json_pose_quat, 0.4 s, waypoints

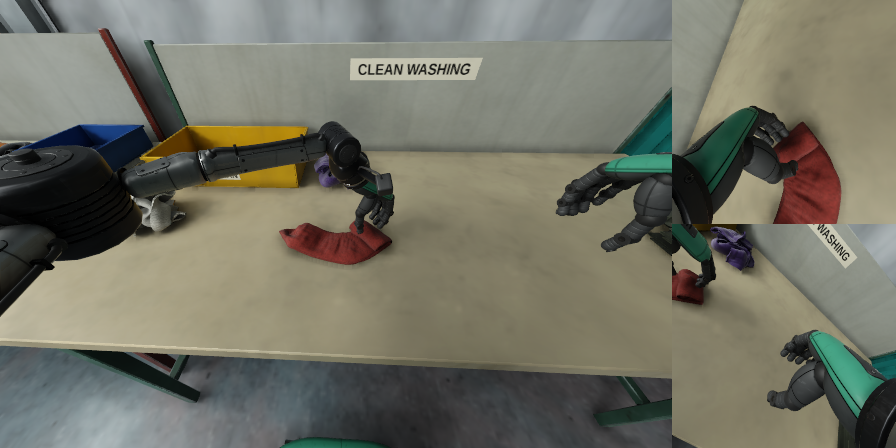R 440 -359 1001, 0 1 -100, 100 10 0, 59, tips 15 10 124, 21 84 126, 4 84 126, -12 85 122, -28 87 109. L 559 -53 874, -8 11 -99, -56 82 14, 40, tips 15 -19 124, 21 -75 125, 4 -74 125, -12 -75 121, -27 -77 109. Base. Head 3 32. Camera 177 4 1234, 73 4 -68, 5 -100 -1
{"right": {"position": [0.440, -0.359, 1.001], "rotation": [0.005, -0.672, -0.740, -0.002], "gripper": 0.059, "thumb": [0.015, 0.010, 0.124], "index": [0.021, 0.084, 0.126], "middle": [0.004, 0.084, 0.126], "ring": [-0.012, 0.085, 0.122], "little": [-0.028, 0.087, 0.109]}, "left": {"position": [0.559, -0.053, 0.874], "rotation": [0.024, 0.297, -0.953, -0.065], "gripper": 0.040, "thumb": [0.015, -0.019, 0.124], "index": [0.021, -0.075, 0.125], "middle": [0.004, -0.074, 0.125], "ring": [-0.012, -0.075, 0.121], "little": [-0.027, -0.077, 0.109]}, "base": [0.000, 0.000, 0.000], "head": [0.050, 0.550]}

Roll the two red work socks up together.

{"left": {"position": [0.570, -0.067, 0.862], "rotation": [0.035, 0.295, -0.949, -0.106], "little": [-0.028, -0.076, 0.109]}}
